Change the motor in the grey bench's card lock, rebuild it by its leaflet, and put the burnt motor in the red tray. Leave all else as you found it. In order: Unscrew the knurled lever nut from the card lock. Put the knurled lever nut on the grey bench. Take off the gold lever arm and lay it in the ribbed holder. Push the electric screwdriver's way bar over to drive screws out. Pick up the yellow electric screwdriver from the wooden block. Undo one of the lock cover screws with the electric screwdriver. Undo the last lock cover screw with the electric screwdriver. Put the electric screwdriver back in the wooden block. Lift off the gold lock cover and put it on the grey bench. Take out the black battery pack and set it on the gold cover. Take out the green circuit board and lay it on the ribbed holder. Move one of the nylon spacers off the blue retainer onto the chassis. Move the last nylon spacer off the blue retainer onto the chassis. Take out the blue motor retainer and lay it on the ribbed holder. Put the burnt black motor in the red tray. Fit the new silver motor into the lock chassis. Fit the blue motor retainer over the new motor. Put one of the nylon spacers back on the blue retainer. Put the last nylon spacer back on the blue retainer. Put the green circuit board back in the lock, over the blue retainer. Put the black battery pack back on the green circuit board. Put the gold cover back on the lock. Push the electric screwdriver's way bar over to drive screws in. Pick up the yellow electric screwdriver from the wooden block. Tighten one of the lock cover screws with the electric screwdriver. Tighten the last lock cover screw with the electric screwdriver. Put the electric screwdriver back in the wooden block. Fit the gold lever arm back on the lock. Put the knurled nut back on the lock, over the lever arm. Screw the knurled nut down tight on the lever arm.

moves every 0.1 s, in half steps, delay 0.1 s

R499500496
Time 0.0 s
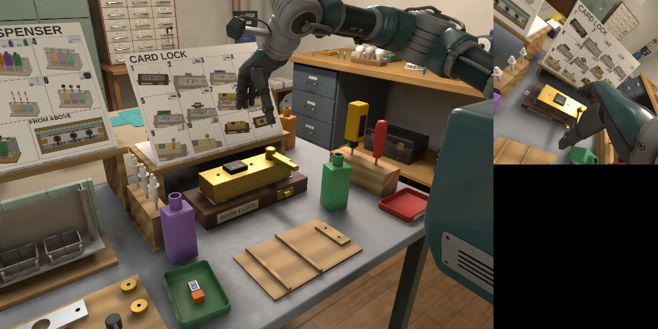C526 R502552421500600499450501587096t515488623i521606624m504606625r487607622l472604602e590519434

R499496496
R500486498e500488500
R500472498e500472500
R500458498e500460500
R499448496e498456498
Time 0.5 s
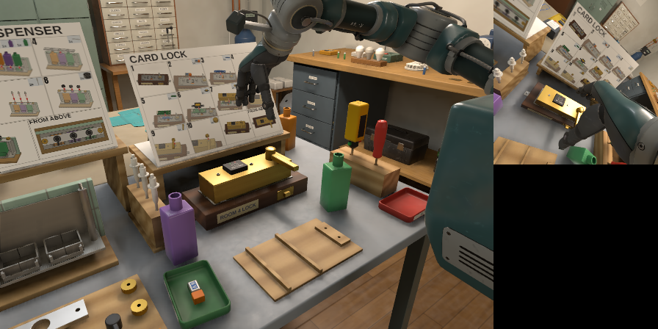C526 R502549421500600499450501587096t515488623i521606624m504606625r487607622l472604602e590517434

R499448496e498456498
R499454496e498458500
R500458498e500458500
R500460498e500460500
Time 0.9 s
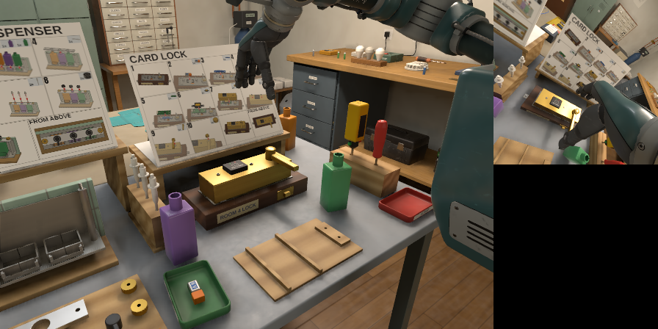C526 R503539421500600499450501587096t515488623i521606624m504606625r487607622l472604602e590507434

R500460498e500462500
R499460496e498464500
R499460496e498462500
R499458496e498460500
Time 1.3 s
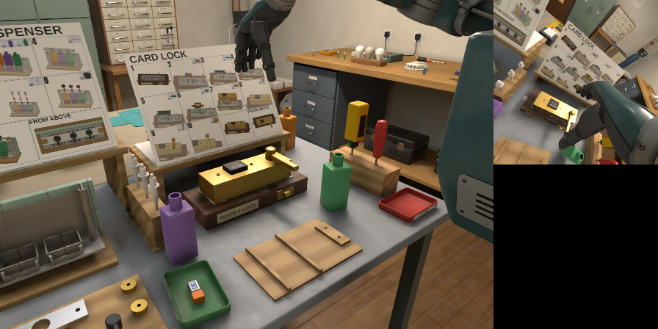C526 R503531421500600499450501587096t515488623i521606624m504606625r487607622l472604602e590499434

R499458496e500458500
R499460496e500460500
R500460498e498462500
R498462498e498462502
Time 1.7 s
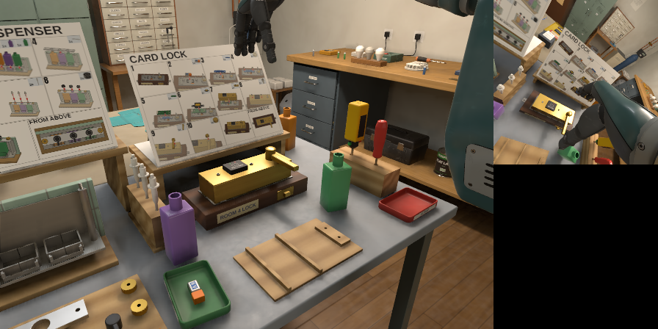C526 R503522421500600499450501587096t515488623i521606624m504606625r487607622l472604602e590490434

R497472496e498468502
R499488496
hold
hold
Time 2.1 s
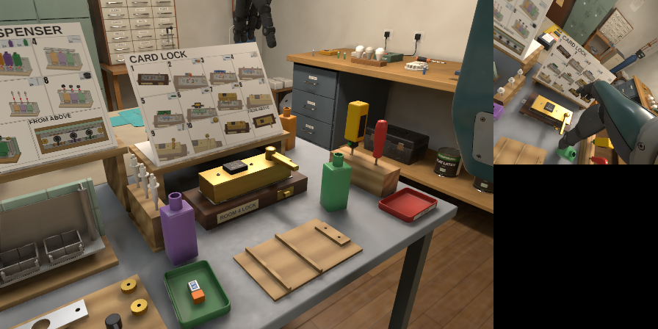C526 R502517421500600499450501587096t515488623i521606624m504606625r487607622l472604602e590484434

hold
hold
hold
R497498494
R495500493496500503500
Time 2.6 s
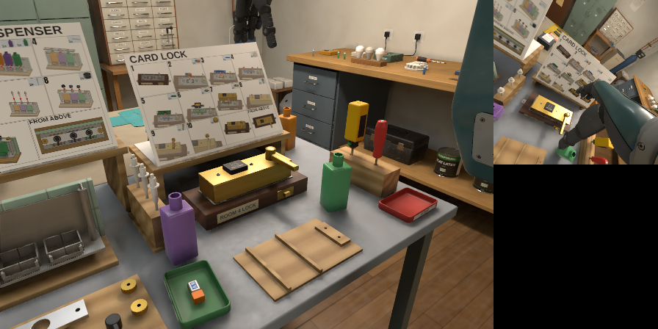C526 R502517421500600499450501587096t515488623i521606624m504606625r487607622l472604602e590484434

R492504487491502505500e502502502
R489510479485502510500e504502503
R486512472479504513500e507504505
R481512464474504516500e507508505
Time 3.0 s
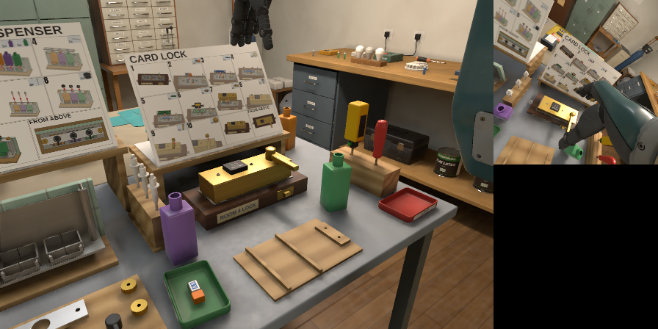C526 R500518418495599491451505587096t515488623i521606624m504606625r487607622l472604602e590484434

R478512456466506519500e507510505
R475510449458508522500e511510507
R474508443453512524500e513512508
R476504437445516523500e513514508
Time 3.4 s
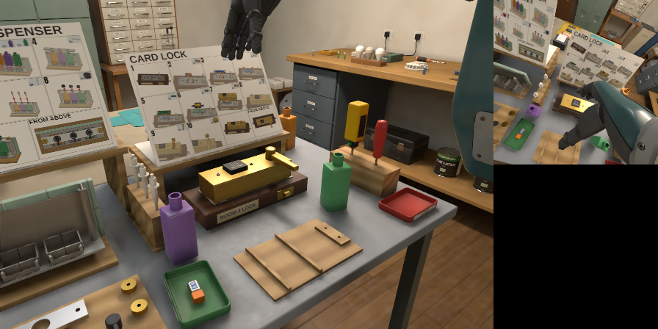C526 R495520408480592467454521586096t515488623i521606624m504606625r487607622l472604602e592486436

R475496433436520522500e513514508
R475488433428524522500e513516508
R475476431422526520500e517516510
R475466435414530519500e519516510
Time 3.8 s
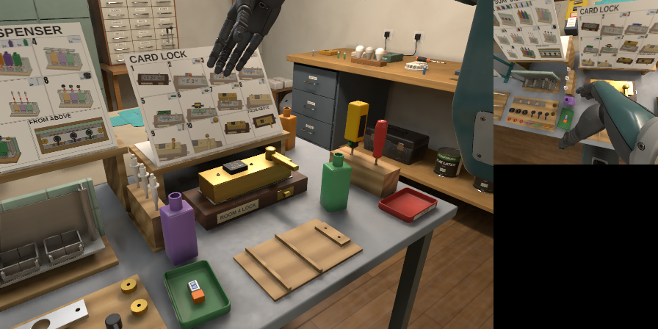C526 R489518394459564435460552576096t515488623i521606624m504606625r487607622l472604602e595488437

R478454442407534514500e522520511
R480444454400536509500e522524511
R480436468394538506500e522526511
R480430486387540503500e526522511
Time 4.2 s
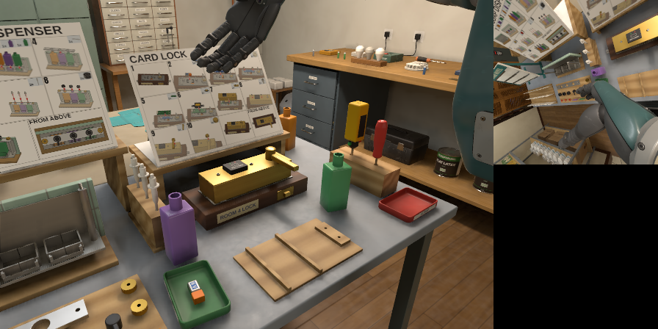C526 R484505383437508423468587536096t515488623i521606624m504606625r487607622l472604602e599491439

R483428506381540499500e528520511
R485426526374540496500e523524509
R488428544370538493500e521530509
R492432560366534491500e519528508
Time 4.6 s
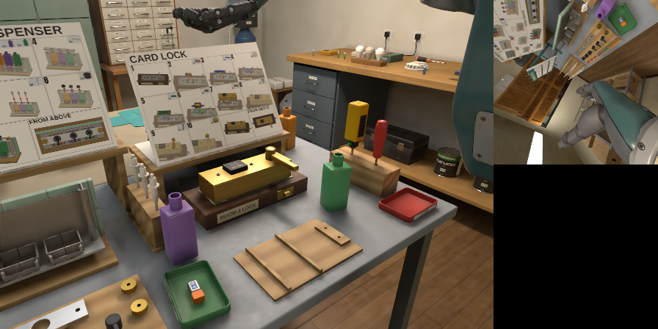C526 R480488388419455462468588464096t515488623i521606624m504606625r487607622l472604602e604495441

R497440571362532492500
R501450583360530492500
R505462588358526494500e511528505
R508474594357526499500e509530505
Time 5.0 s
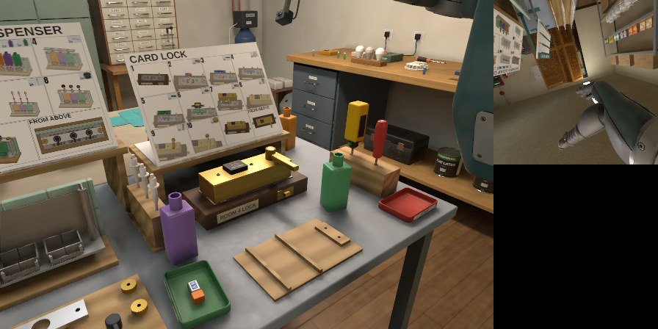C526 R479477407415455529457524413096t515488623i521606624m504606625r487607622l472604602e607498442

R515486597359528502500e506524503
R520500594366528506500e504518501
R526508591374530506500e504516501
R531518585380532508500e502520502
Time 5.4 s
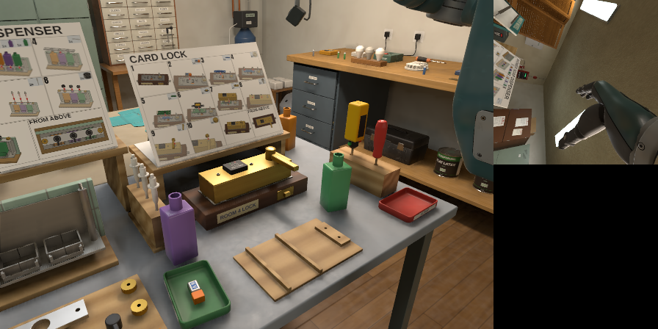C526 R484477429425505567443443441096t515488623i521606624m504606625r487607622l472604602e609502443

R536530572384534507500e498516500
R538540558392534506500e498516500
R542548543400534503500
R544556529407534498500
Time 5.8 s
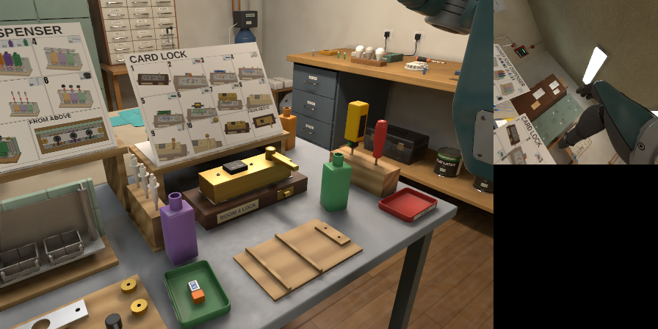C526 R492486443439554557442420514096t515488623i521606624m504606625r487607622l472604602e610505443

R545570516416534493500
R543584508425532486500e504508501
R543612502436526474500e514510502
R546650500448520460500e512528500
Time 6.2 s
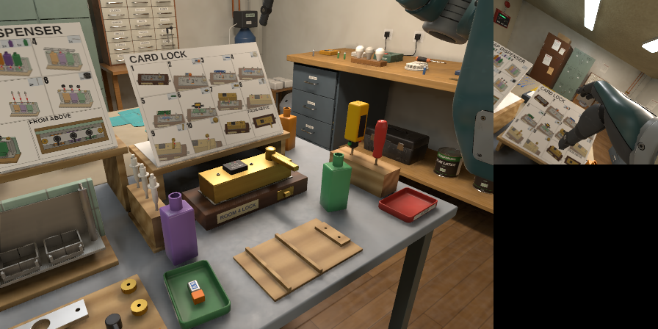C526 R502504446453584528448448568096t515488623i521606624m504606625r487607622l472604602e609509443

R544682496461510451500e516546500
R539676493474500453500e516544498
R533644490483494460500e514532498
R531616488490494469500e508528497
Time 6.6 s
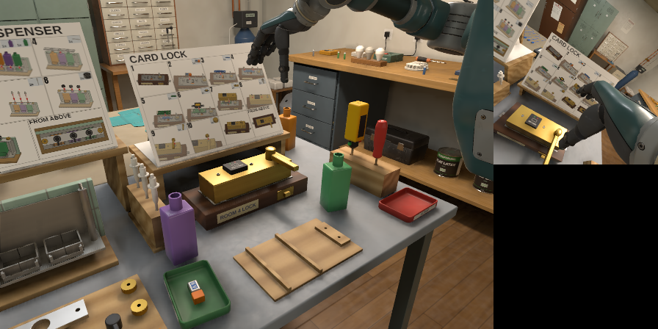C526 R512539445483598506441485580096t515488623i521606624m504606625r487607622l472604602e613516443

R525588489493494477500e506522497
R521564489494496483500e510516499
R513538492496496488500
R505518495
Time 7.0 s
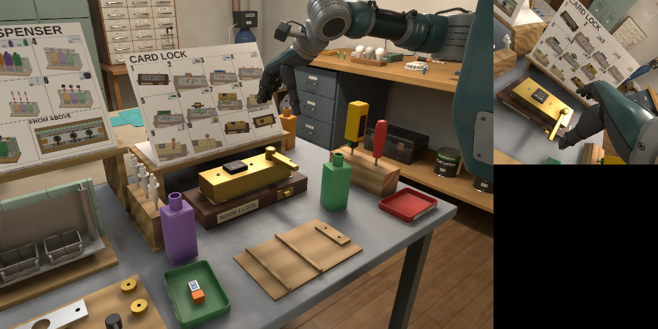C526 R518556443498600500437499578096t515488623i521606624m504606625r487607622l472604602e615521442

R502506498500500498500
R500500498
hold
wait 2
R499498496
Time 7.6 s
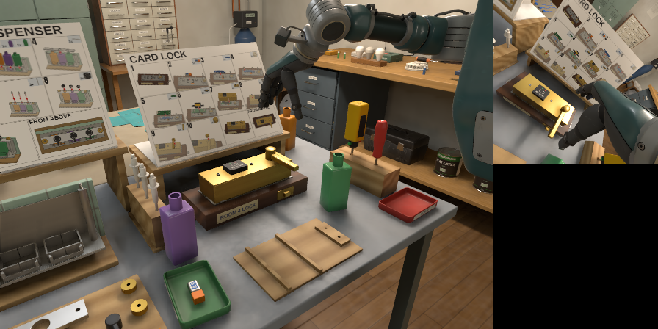C526 R518558443500600500437500578096t515488623i521606624m504606625r487607622l472604602e615522442

R499498494
hold
R497498494
hold
hold
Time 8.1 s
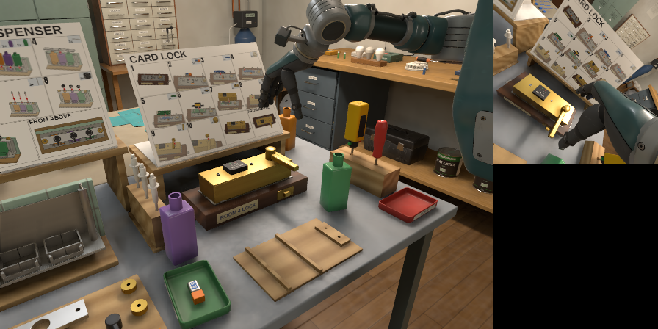C526 R518558442500600500437500578096t515488623i521606624m504606625r487607622l472604602e615522442

hold
Rr500499500
Ri501500500m501500500r500480501l501492504
Ri502500500m502500500r501448487l503463506
Rr502437457l507439486
Ri502500500r502456447l507445457
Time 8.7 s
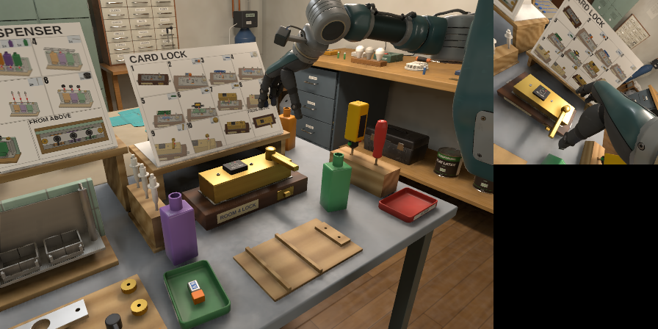C526 R518558442500600500437500578096t515488623i522605624m505606625r488584622l473593607e615522442

Rr502484459l505472453
Rr501498486
Rr500500498
R500502500t500502501i500494501m500497500r500501497l500501497
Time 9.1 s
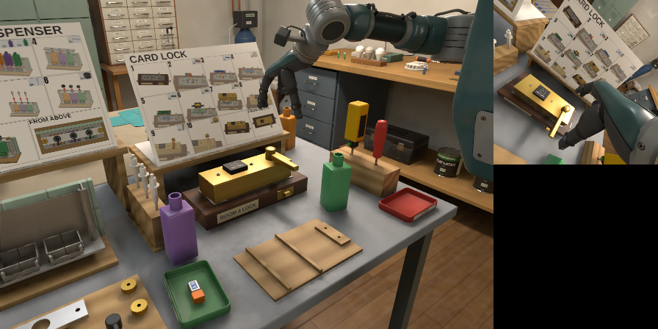C526 R518558442500600500437500578096t515488623i524605624m506606625r490540569l479539563e615522442

R496514517t500508501i500489501m500492500
R493530535t500511501i500486501m500488500
R489550554t500512501i500488500m500488500r500500499
R488564564t500512500i500489500m500488500
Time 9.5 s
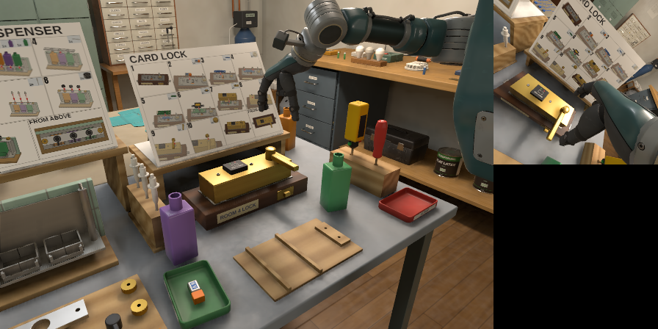C526 R517561446500600500437500578087t515495624i524595626m506599625r490541566l478539560e615523442

R489580554t500512500i500489500m500488500
R493588535t500512500i500488500m500488500e501534492
R494578515t500512500i500489500m500488500
R497556504t500511500i500495500m500488500
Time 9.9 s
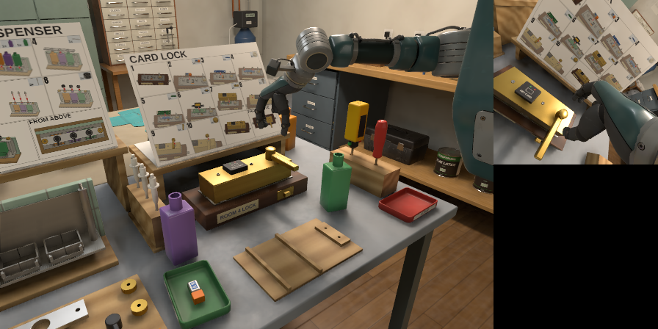C526 R515577457500600500437501578058t515509624i524580626m506584625r490540566l478540560e615530441

R499530496t500509500i500496500m501495500
Rt500502500m501496500
R500498498t500499500i500499500m500499500
Rt500506499i500495499m500494499r500500499l500500499
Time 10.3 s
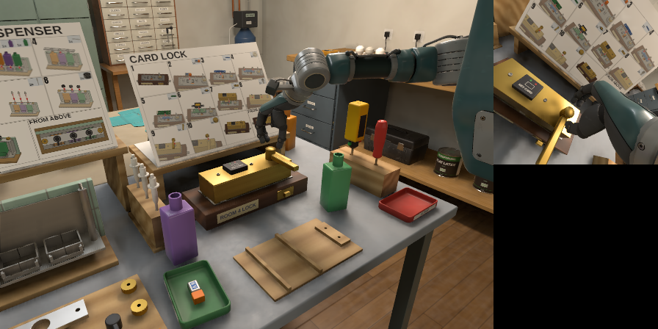C526 R515584458500600500437500578039t515520625i524573626m507574625r490540566l478540560e615533440

R498500498t500502500i500499500m500499500r500499500l500499500
R497512496t500508499i500496499m500497499r500500499l500500499
R497522496t500499500i500502500m500502500r500500501l501500501
R497524496
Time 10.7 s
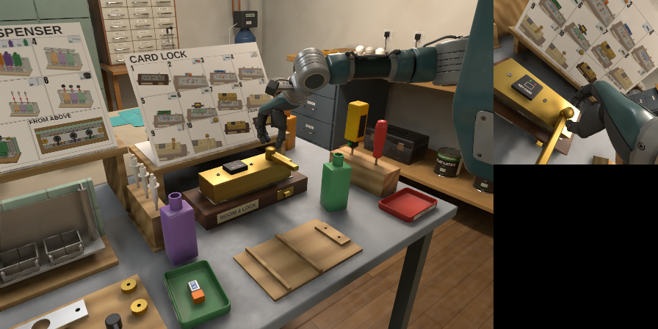C526 R515585458500600500437500578033t515523624i524571625m506571625r490540566l478539559e615534440

R500518498
hold
hold
R500500498
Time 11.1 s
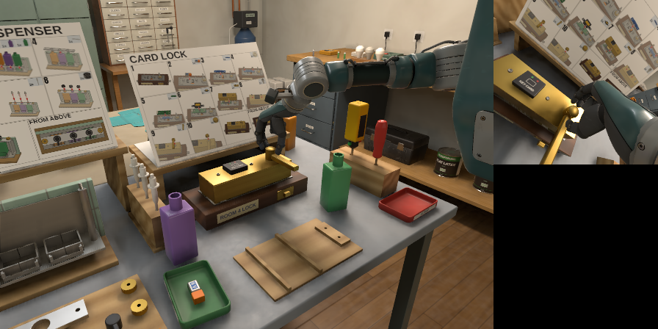C526 R515589458500600500437500578035t515522624i524572625m506572625r490540567l479539560e615536439

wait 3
Rt500505500i500495500m500495500
R499500496t500511500i500490500m500490500
Ri500489500m500489500
Rt501509498i499497499m500496499r500500499l500500499
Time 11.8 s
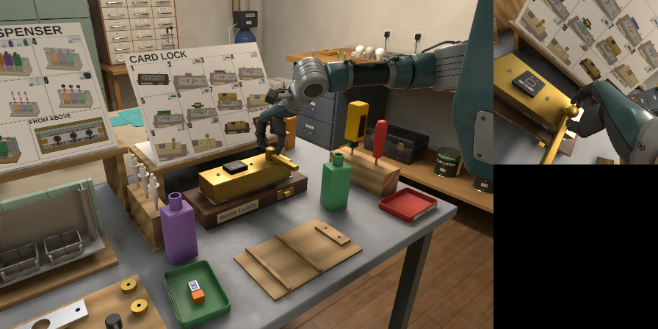C526 R515589458500600500437500578027t515526624i524568625m506568625r490540567l479539560e615536439

Rt502523491i498490496m499490495r500500497l500500497
Rt505539479i497482492m499482490
Rt506541477i497478491m499479489r500500497
R498496498500498500500t506541476i496475490m499476488r500500497l501500498
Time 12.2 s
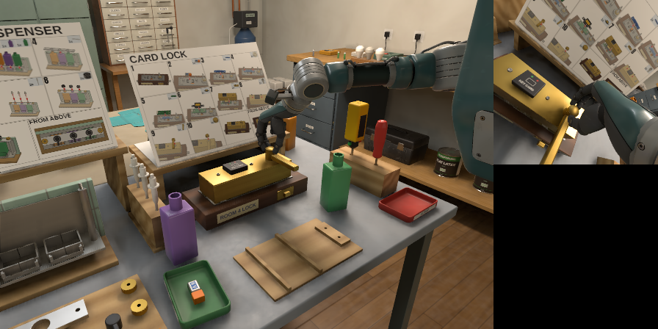C526 R515590458500600500437500578018t515533623i524566625m506566625r490540564l479539558e615536439

R498496498500486500500t506540477i496474490r500500497l501501498
R498496498500470500500r500500497l501501498
R500496498500456500500r500500497l500500498
R499496496500448502500
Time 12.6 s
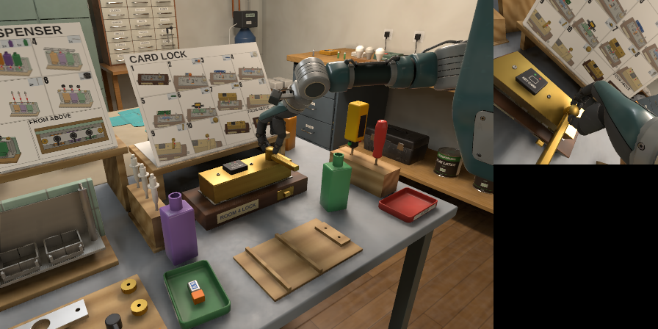C526 R515590458500600500430500571017t515533623i523566625m506565625r490540561l479540555e616535439

R499496496500442502500i497475490r500501497l500500498
R499498496500436500500
R499498496500430500500t505540478i496476491m499477489l500501498
R499496494502432502500
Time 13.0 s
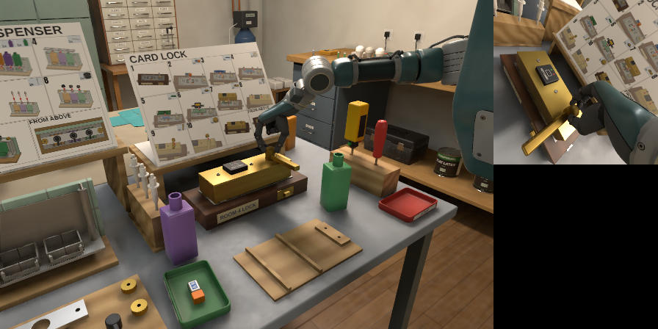C526 R515590459500600499407501537017t515533623i525565625m506565625r490541558l479540553e620533440

R499496494502456502500t506538479i496478491m500478489r499501499e492492503
R497496496500482502500t506537480m502480490l500501499
Rt505537481
Rt504536481i496479492m499480490r500501499
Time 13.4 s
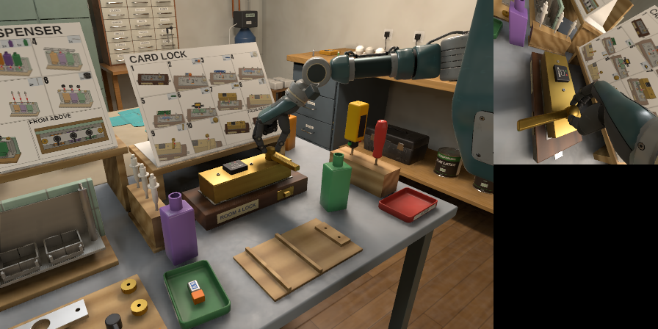C526 R515590459500600500400500506017t515533623i524565625m506565625r490542557l478541552e619531441

R499498496t504535482i496480492m500481490
hold
hold
hold
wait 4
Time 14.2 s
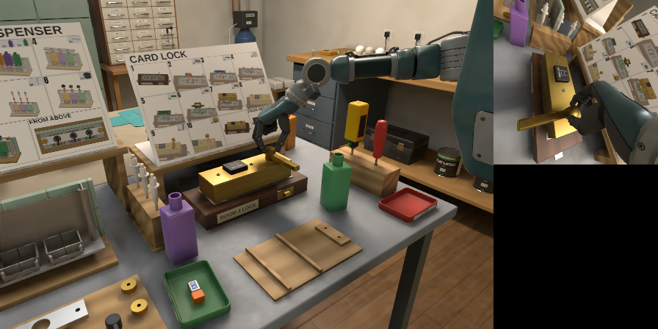C526 R515590459500600500400500506017t514533623i524565625m504565625r490542556l478542551e619531441

Rt505534484i497481493m500482491
Rt502517494i499491497m501491496
Rt500499500i500501500m501500500
Rm501501500
Rt500499500i500502500m499501500
Rt500499500i500502500m499502500
Rt500498500i500503500m500503500
R500500498t501491500i500507500m501507499r500498503l500500502
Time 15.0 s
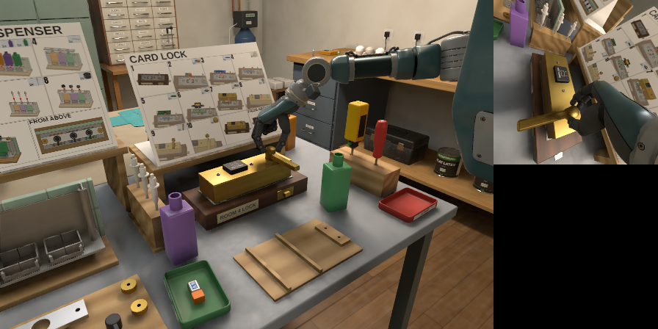C526 R515589459499600500400499506023t514529624i524568625m504568626r490542556l478542551e619531441

Ri500505500r500498506l500499503
Rt501494501i500502501m501502500r500498506l501498506
Ri500499500r500500503
R494500497r500500502l500500503
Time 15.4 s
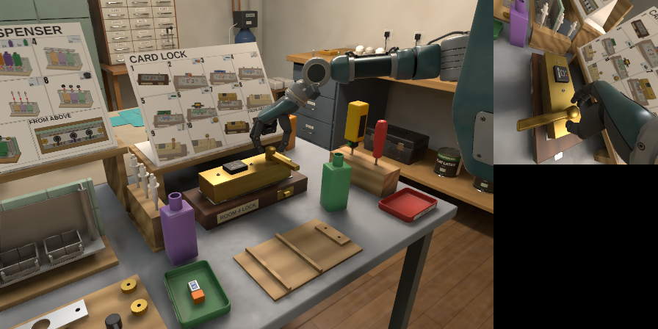C526 R515590459499600500400499506037t515521624i524573626m505573625r490540562l479540556e619531441

R482498498m501500500r500500502l500500502
R474496503l500500502
R478496513r500500502
R480498515r500500502
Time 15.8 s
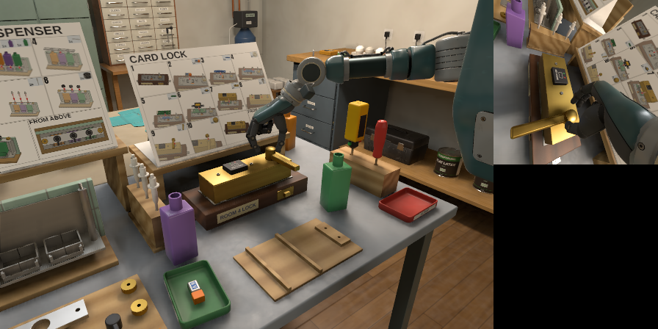C526 R512589460500600499400500506039t516518625i524572625m506572625r490540564l478540558e616531440

R478498513502500500500t499506499l500499501
R474498503t499508499
R473496495t499511499
R476496485t502512498
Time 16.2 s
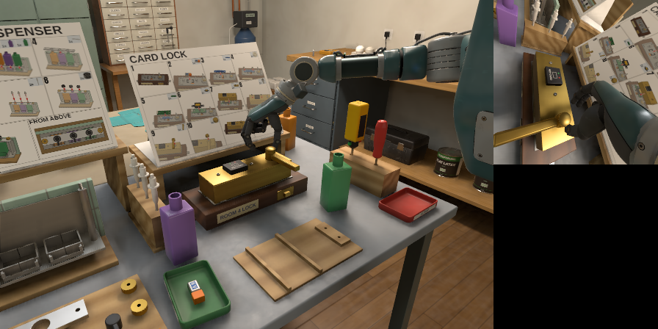C526 R508590463500600500400500506043t512514625i524572625m507573625r490540566l478539560e611532440

R481496476t505513498
R488496469t508512499
R499498464t510508500
R512502470t510501501
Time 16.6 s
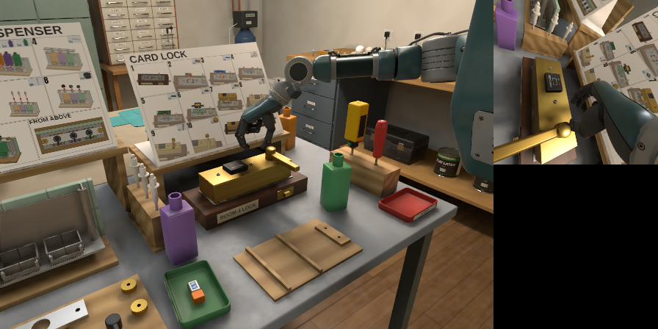C526 R505589459500600500400500505027t511530622i524572625m507573625r490540566l478539560e609531440

R520500481t507496501
R523500493t503494501
R522502501t500492501
R519502510t497491502
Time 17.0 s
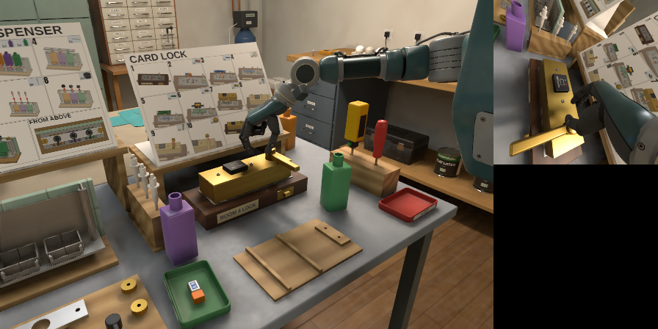C526 R508589456500600500400500506027t522530623i524572625m507573625r490540566l478539560e613532440

R516500516t494489502e508494503
R509500523t492489502
R501500526t490490501
R489500526t488495500
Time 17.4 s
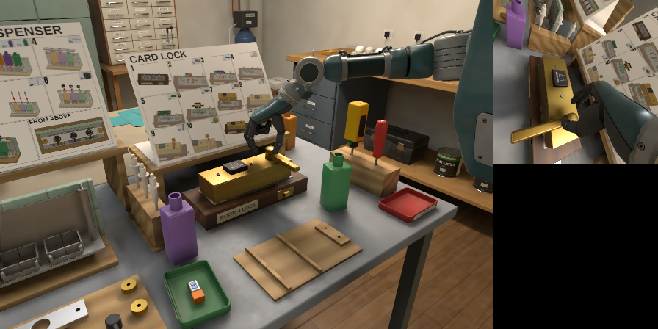C526 R511589459500600500400500506039t523518625i524572625m507573625r490540566l478539560e615531440

R480500515t489501499
R476498503t494503499
R477496493t497505500
R480496486500500500500t501506500
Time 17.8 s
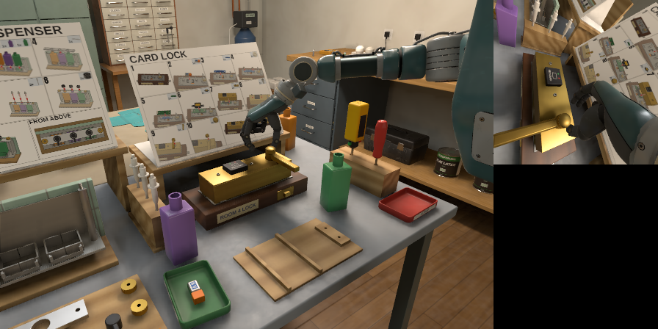C526 R508590463500600500400500506042t509515624i524572625m507573625r490540566l478539560e611531440

R483498478t504507500
R490498473t507508500
R498498468t511508500
R508498467t515507501
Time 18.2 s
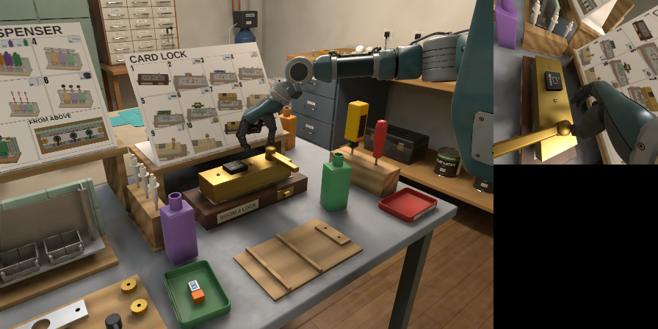C526 R506589461500600500400500505036t502521623i524572625m507573625r490540566l478539560e609531440

R516500468t518502501
R523502477t519495502
R529502494t514489502
R524502511t506490502
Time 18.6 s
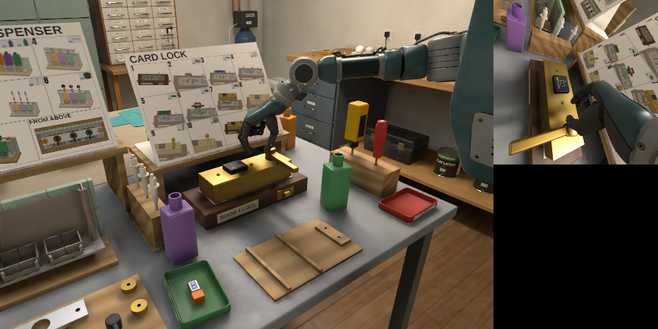C526 R508589456500600500400500505028t521529623i524572625m507573625r490540566l478539560e612531440

R514502518t499493501
R505502520t496495501
R496500519t495497500
R488498518t493500500
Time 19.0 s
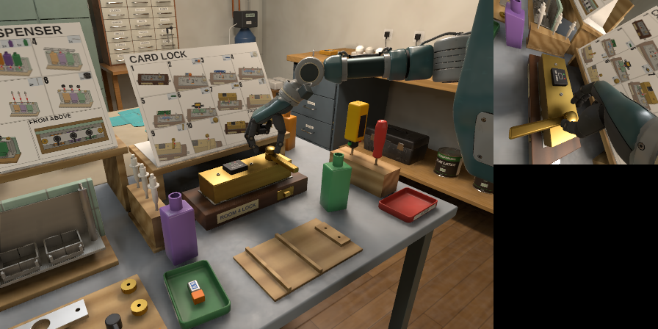C526 R511590460500600500400500506040t525517625i524572625m507573625r490540566l478539560e615532440

R481496513t492503500
R476496505t491507500e474494499
R473496495t491511499
R474496485t495514499
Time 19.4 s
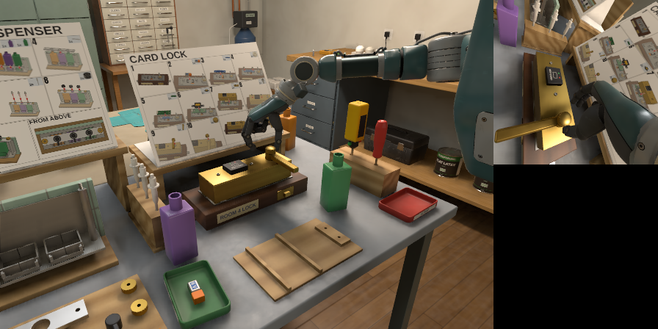C526 R509590463500600500400500506046t515511625i524572625m507573625r490540566l478539560e612531440

R479496477t499515499
R486496470t504514499
R496498466t509512499
R508498467t512506500
